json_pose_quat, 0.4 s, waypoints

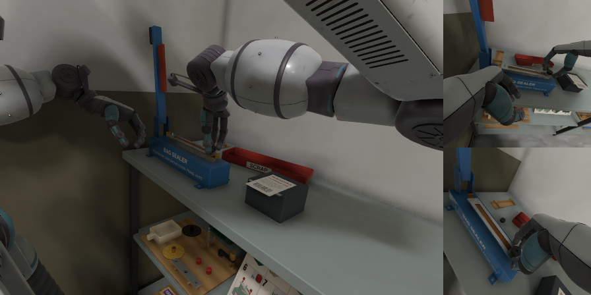R 465 93 120, 0 0 -100, 90 44 0, 34, tips 21 30 153, 34 85 154, 9 85 154. L 293 273 107, 6 -71 -70, -98 -19 11, 30, tips 21 -33 153, 30 -83 155, 6 -83 155. Base. Camera -27 -439 334, 68 68 -29, 72 -68 10
{"right": {"position": [0.465, 0.093, 0.120], "rotation": [0.001, 0.531, 0.847, 0.001], "gripper": 0.034, "thumb": [0.021, 0.030, 0.153], "index": [0.034, 0.085, 0.154], "middle": [0.009, 0.085, 0.154]}, "left": {"position": [0.293, 0.273, 0.107], "rotation": [0.280, 0.725, -0.571, 0.263], "gripper": 0.030, "thumb": [0.021, -0.033, 0.153], "index": [0.030, -0.083, 0.155], "middle": [0.006, -0.083, 0.155]}, "base": [0.000, 0.000, 0.000]}

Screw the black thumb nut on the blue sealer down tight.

{"right": {"position": [0.476, 0.105, 0.127], "thumb": [0.021, 0.031, 0.153], "index": [0.034, 0.086, 0.154]}, "left": {"gripper": 0.031, "thumb": [0.022, -0.033, 0.153]}}
